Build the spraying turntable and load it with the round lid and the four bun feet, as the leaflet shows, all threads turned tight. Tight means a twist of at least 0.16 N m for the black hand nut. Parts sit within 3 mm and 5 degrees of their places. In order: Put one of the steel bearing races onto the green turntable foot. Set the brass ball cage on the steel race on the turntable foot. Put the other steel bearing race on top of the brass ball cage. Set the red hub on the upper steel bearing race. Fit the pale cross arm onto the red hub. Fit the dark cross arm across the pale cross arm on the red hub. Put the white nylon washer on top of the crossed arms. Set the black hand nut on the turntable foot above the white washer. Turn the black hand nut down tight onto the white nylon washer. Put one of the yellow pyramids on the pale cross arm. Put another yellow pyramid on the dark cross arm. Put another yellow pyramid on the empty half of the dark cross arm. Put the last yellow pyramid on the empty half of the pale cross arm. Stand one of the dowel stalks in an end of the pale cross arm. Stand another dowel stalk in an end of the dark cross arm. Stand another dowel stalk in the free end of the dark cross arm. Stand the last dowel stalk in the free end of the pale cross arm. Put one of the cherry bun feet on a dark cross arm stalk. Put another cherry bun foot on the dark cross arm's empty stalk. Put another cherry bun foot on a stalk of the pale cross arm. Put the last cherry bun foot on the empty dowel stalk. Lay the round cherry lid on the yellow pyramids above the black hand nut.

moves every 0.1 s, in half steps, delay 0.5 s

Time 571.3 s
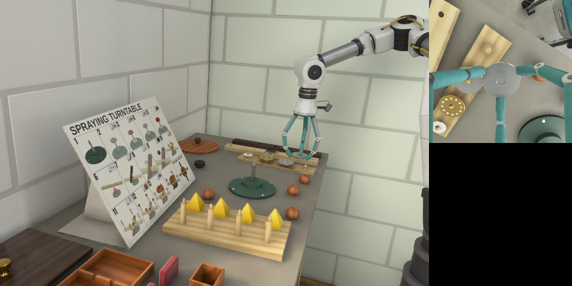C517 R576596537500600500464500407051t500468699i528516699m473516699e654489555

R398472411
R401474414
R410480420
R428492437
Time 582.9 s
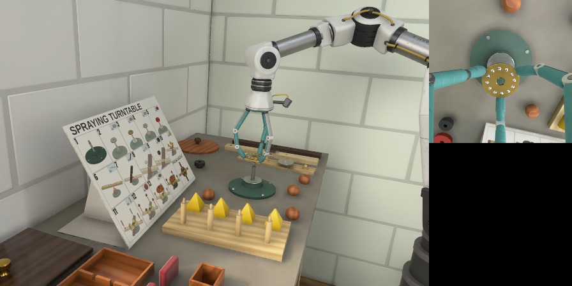C517 R536588503500600500448500415052t500468699i528517699m471516699e617488532

R500512500
R501520497
R501528497
R501530497i485491496m517491495
R499532498
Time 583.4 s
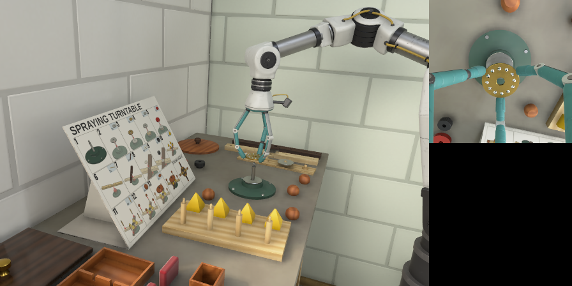C517 R536588503500600500448499415052t500468699i528517699m471516699e617489532

R499534498
R499542498
R501550497
R501554497
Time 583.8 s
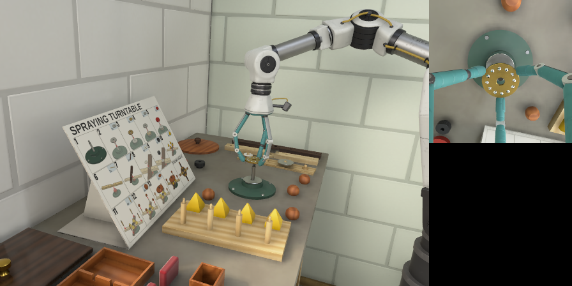C517 R536592503500600500448499415052t500468699i528517699m471517699e616491533

R499550498
R501536497
hold
hold
